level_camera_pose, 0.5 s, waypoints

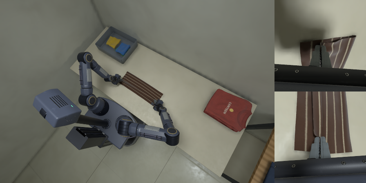R 19 1316 316, -26 74 62, 51 -44 74, 2. L -353 1317 574, 36 89 28, 51 -43 74, 2. Base. Camera 1341, -12 94 31, 99 13 0
R505829329474574562551456574002 L412829393536589528551457574002 B500500500

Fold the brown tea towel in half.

R503829327477573565550451572001 L411829392539587532550451572000
